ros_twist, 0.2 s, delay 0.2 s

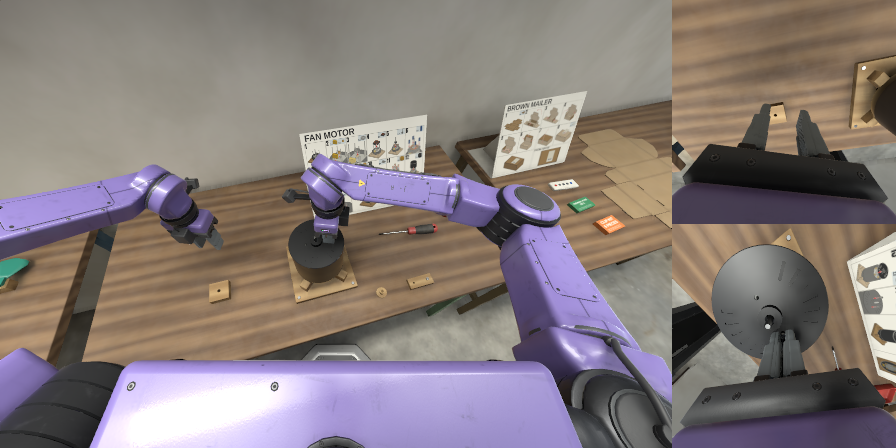R 420 18 191, 0 0 -100, 99 -11 0, 7. L 411 332 173, 0 0 -100, -11 -99 0, 38. Base. Head 0 57. Camera 120 0 718, 54 0 -84, 0 -100 0

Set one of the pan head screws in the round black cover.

right_twist: {linear: {x: 0.000, y: 0.000, z: -0.004}, angular: {x: 0.00, y: 0.00, z: 0.00}}
right_gripper: {position: 0.000}
left_twist: {linear: {x: 0.000, y: 0.000, z: 0.000}, angular: {x: 0.00, y: 0.00, z: 0.00}}
left_gripper: {position: 0.038}
cmd_vel: {linear: {x: 0.000, y: 0.000}, angular: {z: 0.00}}
head: {pan: 0.00, tilt: 0.00}
